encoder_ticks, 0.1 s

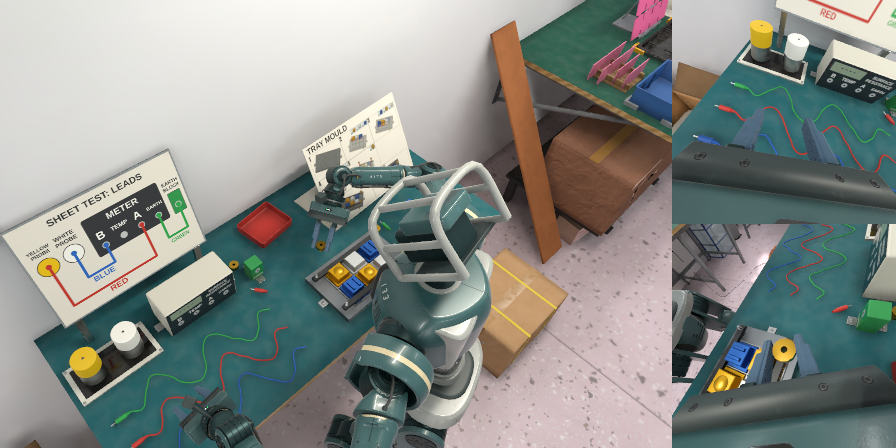R joints 39 60 -38 114 -67 75 -57, 377 -151 136, -11 77 -63, 99 14 -1, 29. L joints 100 102 -113 124 -112 26 17, 449 392 140, 79 -22 -57, -26 -97 2, 53. Torso joints 400. Base. Camera -6 696 1362, 24 -59 -77, -91 -42 4
2489,2725,1614,3349,1282,2900,1397,29,3189,3211,766,3458,773,2347,2243,53,400,0,0,2048

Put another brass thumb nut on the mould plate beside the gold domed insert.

2472,2724,1608,3343,1272,2889,1379,0,3190,3210,766,3458,772,2348,2244,53,400,0,0,2048
